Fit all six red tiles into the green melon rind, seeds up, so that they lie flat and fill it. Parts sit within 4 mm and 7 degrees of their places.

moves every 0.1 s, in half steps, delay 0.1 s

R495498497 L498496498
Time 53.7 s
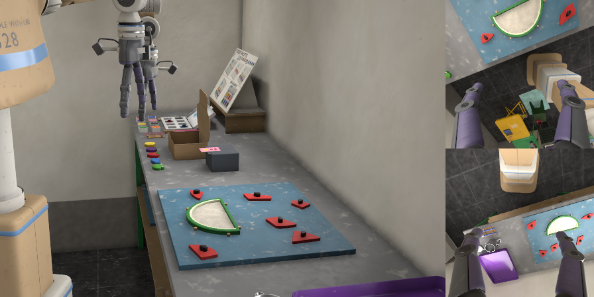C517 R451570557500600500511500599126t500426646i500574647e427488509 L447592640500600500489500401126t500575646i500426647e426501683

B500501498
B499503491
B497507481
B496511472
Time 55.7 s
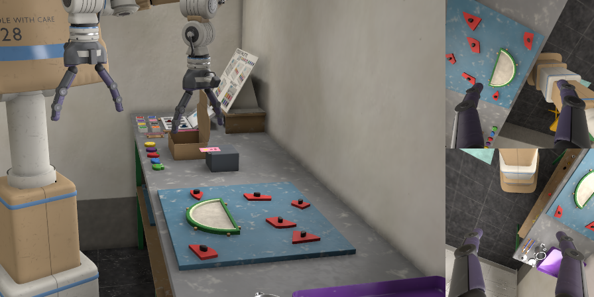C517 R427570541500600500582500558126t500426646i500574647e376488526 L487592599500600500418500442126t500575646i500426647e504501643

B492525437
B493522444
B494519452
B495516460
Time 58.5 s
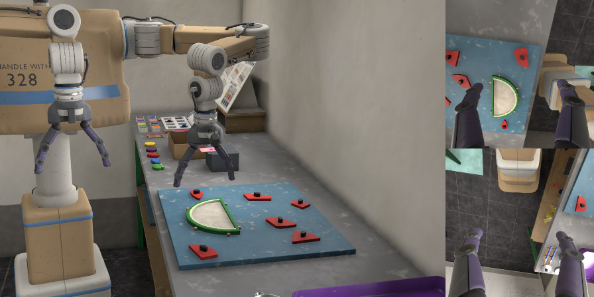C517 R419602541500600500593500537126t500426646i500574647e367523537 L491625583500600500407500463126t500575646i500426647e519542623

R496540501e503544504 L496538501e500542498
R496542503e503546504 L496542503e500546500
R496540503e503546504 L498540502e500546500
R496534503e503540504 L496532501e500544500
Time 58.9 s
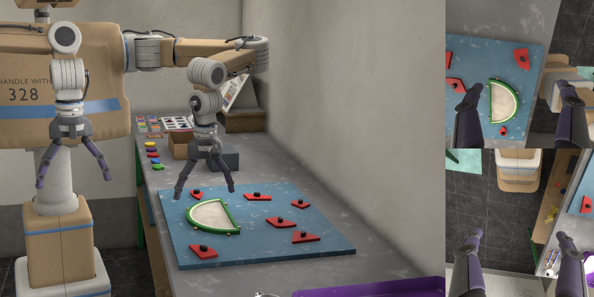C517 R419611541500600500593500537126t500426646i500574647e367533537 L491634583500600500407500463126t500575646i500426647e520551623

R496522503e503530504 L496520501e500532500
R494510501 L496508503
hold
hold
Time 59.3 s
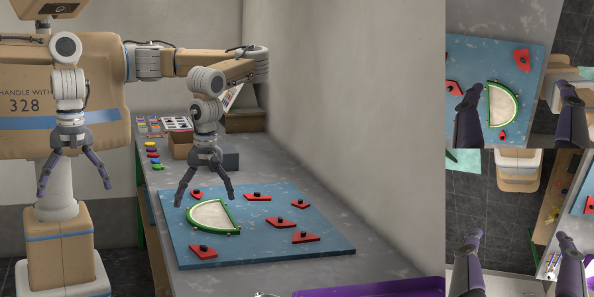C517 R419615540500600500593500537126t500426646i500574647e366536537 L490637583500600500407500463126t500575646i500426647e520555623

R496500503
hold
Lt500498500i500503500
L506500511500494500500t500488500i500512500
L519504523500484500500t500488500i500512500e504498530
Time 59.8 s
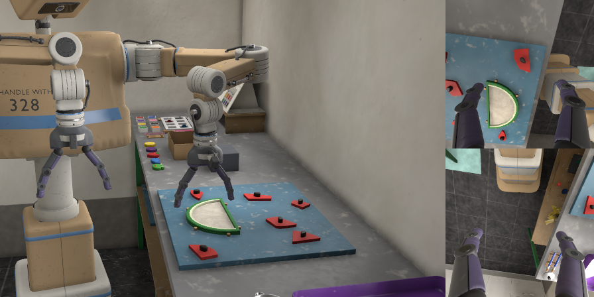C517 R419615540500600500593500537126t500426646i500574647e366536537 L491637583500600500408500461124t500571646i500431647e520555624

L538510543500470498500t500489500i500511500e509492555
L554514562500456498500t500493500i500511500e511490582
L567516576500448500500t500495500i500511500e504500599
L570518579500448500500t500495500i500511500
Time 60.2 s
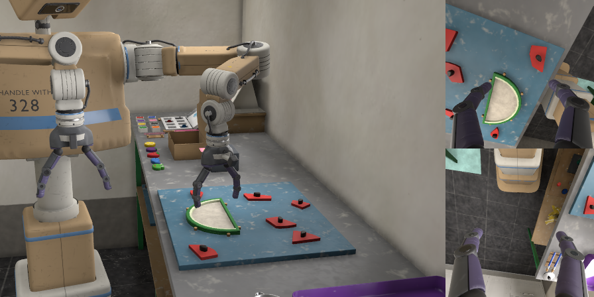C517 R419615541500600500593500537126t500426646i500574647e366536537 L502641595500600500422500437096t500558646i500445647e522554640

L572518581500448500500t500494500i500511500
L572516581502448498500t500493500i500511500
L574516581502448498500t500492500i500511500
L574518583502448498500t500492500i500512500
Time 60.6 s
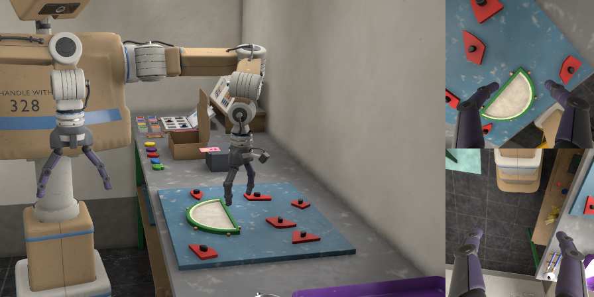C517 R419615541500600500593500537126t500426646i500574647e366537537 L518645611499600500451500413075t500550646i500458647e518559661

L572518581500448498500t500492500i500512500
L574518583500446498500t500492500i500512500
L572516579500448498500t500492500i500512500e485496536
L569516576502448498500t500489500i500506500
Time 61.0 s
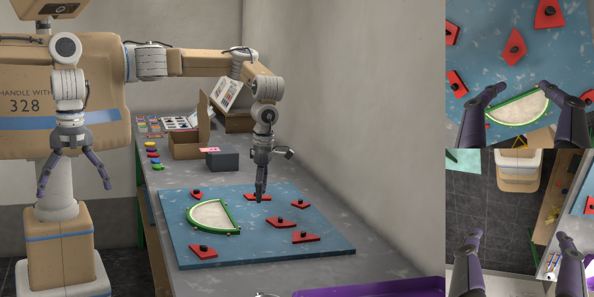C517 R419615541500600500593500537126t500426646i500574647e366537537 L534649628499600500487499401052t500540646i500472647e513561673

L568516574502448498500t500488500i500505500
L566518572500446498500t500487500
L561516567500448498500t500496499i500509498
L558516563502448498500t500499500i500501500
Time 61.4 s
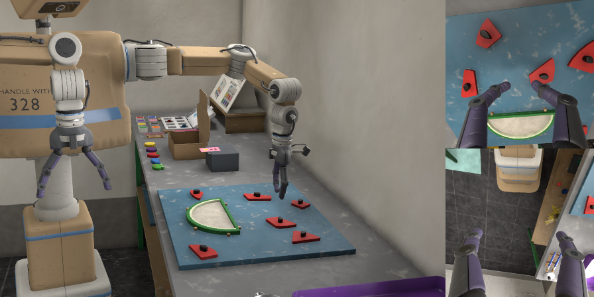C517 R419615541500600500593500537126t500426646i500574647e366536537 L548654643499600499525500403032t500526646i500478647e512560675

L553516556502448498500t500497500i500499500
L547516551502446498500t500496500
L540516545500448498500
L535516540500448498500
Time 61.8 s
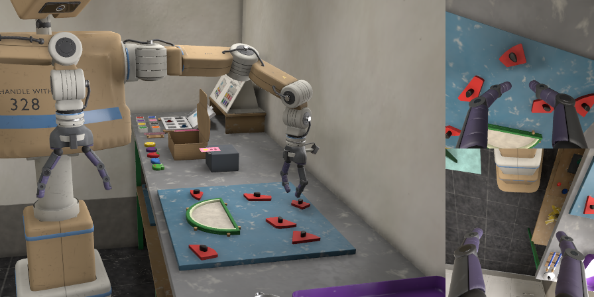C517 R419615541500600500593500537126t500426646i500574647e366536537 L559658654499600500560500420030t500524646i500477647e515560671

L530516535502446498500
L522514526502448498500
L512512518500458498500
L504506509500470500500
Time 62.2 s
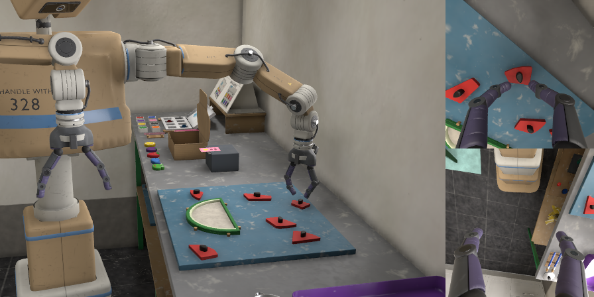C517 R419615541500600500593500537126t500426646i500574647e366536536 L564662660500600500584500446030t500524646i500477647e517561665

L499502504500482500500
hold
hold
hold
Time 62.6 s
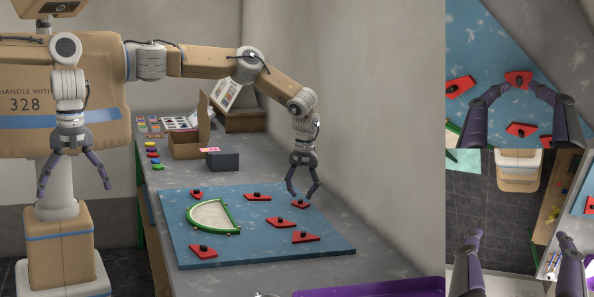C517 R419615541500600500593500537126t500426646i500574647e366536536 L565663660500600500588500453030t500524646i500477647e517561664

hold
hold
L494492499
L492490500
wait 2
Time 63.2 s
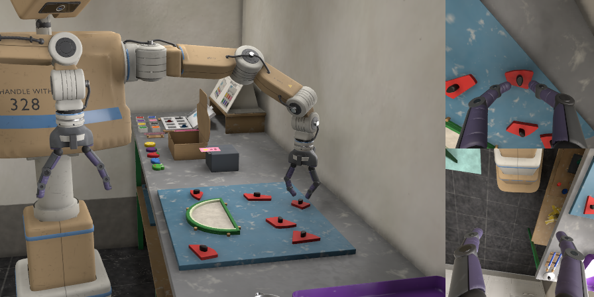C517 R419615541500600500593500537126t500426646i500574647e366536537 L564662660500600500588500453030t500524646i500477647e517561665

hold
L496498501
L496502503
L496506503
L496506501
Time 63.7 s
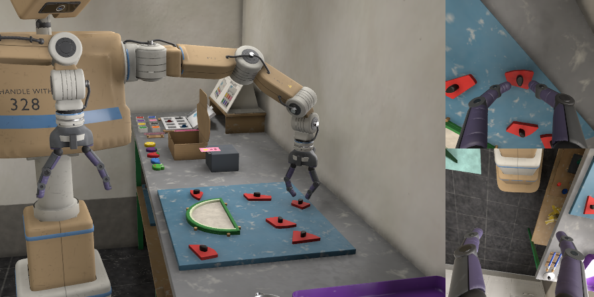C517 R419615541500600500593500537126t500426646i500574647e366536537 L564663660500600500588500453030t500524646i500477647e517562664

L496506501
L496506501
L496506501
L496506501
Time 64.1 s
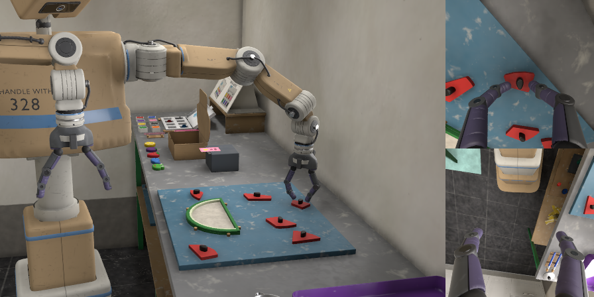C517 R419615541500600500593500537126t500426646i500574647e366536537 L564666660500600500588500453030t500524646i500477647e518562663

L496508499
L496508501
L496494501
hold
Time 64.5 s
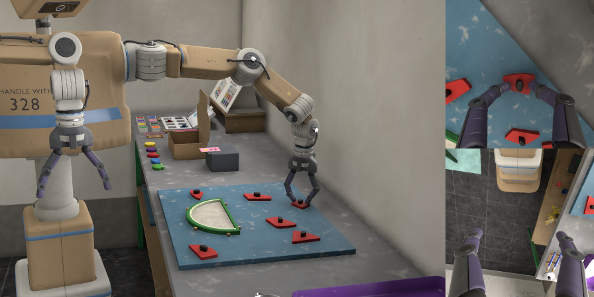C517 R418615540500600500593500537126t500426646i500574647e366536537 L565667660500600500588500453030t500524646i500477646e518563662

L496496501
hold
hold
hold
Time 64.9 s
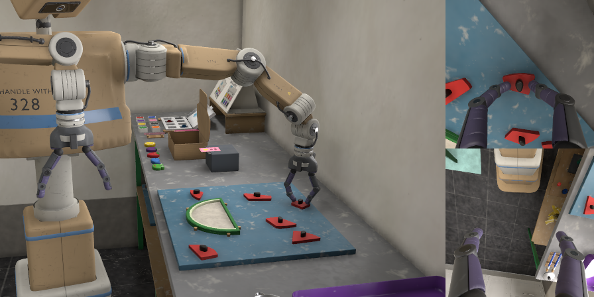C517 R419615541500600500593500537126t500426646i500574647e366536537 L565667660500600500588500453030t500524646i500477646e518562662

L496494501t500498500i500502500
Lt500495500i500505500
hold
Lt500495500i500505500
Lt500495500i500505500
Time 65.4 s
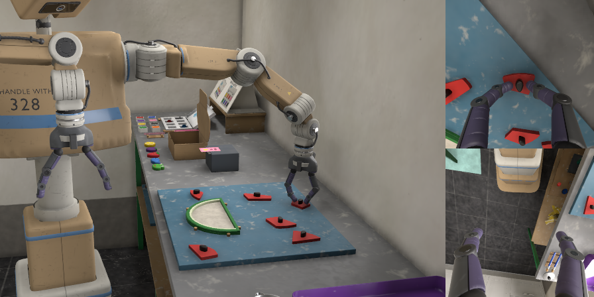C517 R419615541500600500593500537126t500426646i500574647e366536537 L565667660500600500588500453020t500518646i500482647e518562662

Lt500495500i500505500
Lt500495500i500505500
Lt500495500i500505500
Lt500497499i500504499
Lt500492496i500513494
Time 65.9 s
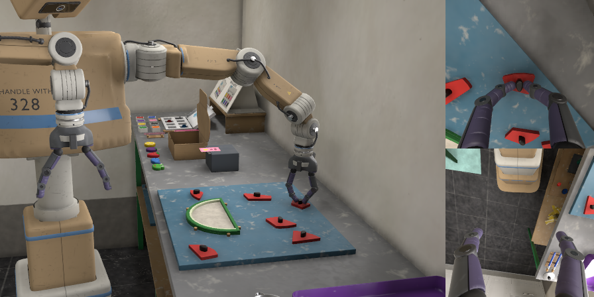C517 R419615541500600500593500537126t500426646i500574647e366536537 L565667660500600500588500453011t500513647i500486647e518562662

Lt500486493i500522489
Lt500485492i500523488
Lt500484493i500523489
hold
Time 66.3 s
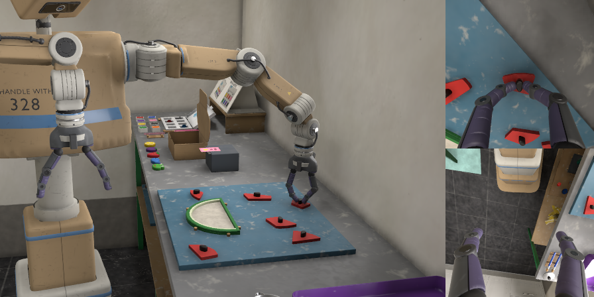C517 R419615541500600500593500537126t500426646i500574647e366536537 L565667660500600500588500453008t500512645i500487646e518562662

L496492501t500485493
L496482501
L490468500500498498500
L469454498500490498500
L442448498500478500500e472476571
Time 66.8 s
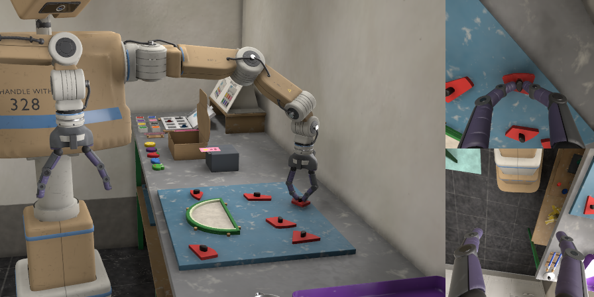C517 R419615540500600500593500537126t500426646i500574647e366536537 L564663660501600500589499454008t500512645i500488646e516561669

L405458493500462502500e458480584
L376472491500450502500
L360486486498444500500
L358494487498442500500
